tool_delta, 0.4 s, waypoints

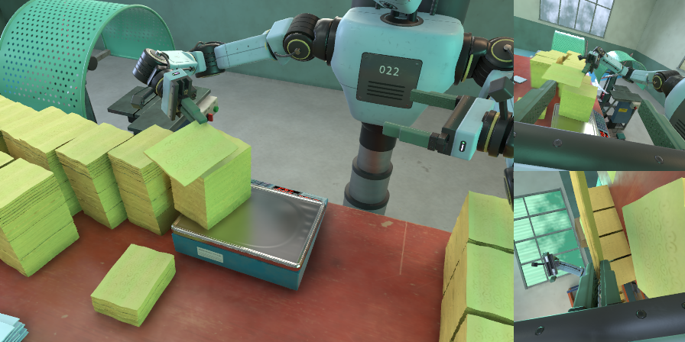R -129 509 844, 63 30 -71, -22 95 21, 6. L 246 362 629, -81 7 58, 58 -6 81, 110. Camera 860, 0 61 79, 100 0 0

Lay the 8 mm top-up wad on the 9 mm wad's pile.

R586488535490500497494 L500500500
